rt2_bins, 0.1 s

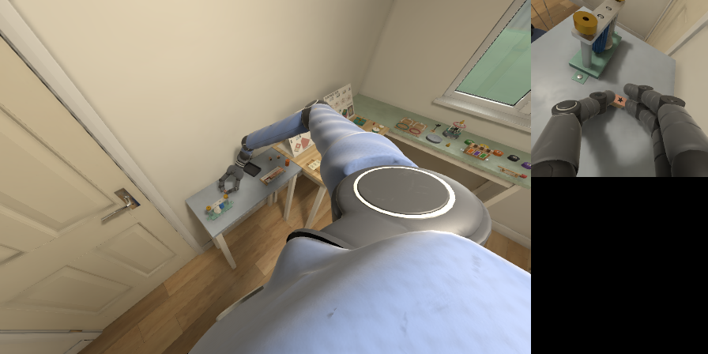R 775 -337 32, -4 72 -69, 92 30 26, 13, tips 0 -19 176, 15 16 177, -15 18 179. Base. Head -43 49. Camera 115 -63 935, 48 -45 -76, -68 -73 0

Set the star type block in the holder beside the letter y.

0 128 127 132 128 128 128 255 128 128 128 128 128 128 128 128 128 128 128 128 128 128
